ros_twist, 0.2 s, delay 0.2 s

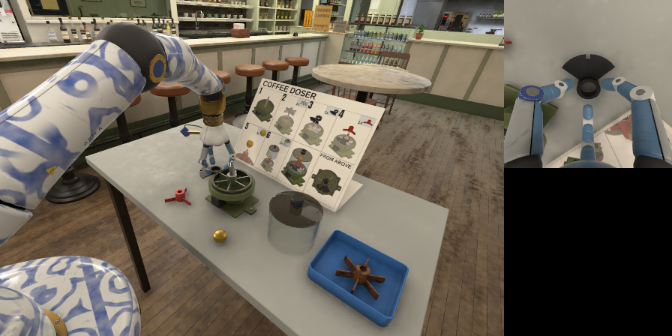R 575 326 848, 1 -1 -100, 95 31 1, 50, tips 0 -33 147, 28 16 147, -28 16 146. Base. Camera 220 -279 1280, 55 65 -53, 78 -62 4

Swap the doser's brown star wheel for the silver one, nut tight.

twist: {linear: {x: 0.000, y: 0.000, z: 0.000}, angular: {x: 0.00, y: 0.00, z: 0.00}}
gripper: {position: 0.047}
thumb: {thumb_x: 0.000, thumb_y: 0.016, thumb_z: 0.000}
index: {index_x: -0.017, index_y: -0.005, index_z: 0.000}
middle: {middle_x: 0.012, middle_y: -0.005, middle_z: 0.000}
cmd_vel: {linear: {x: 0.000, y: 0.000}, angular: {z: 0.00}}
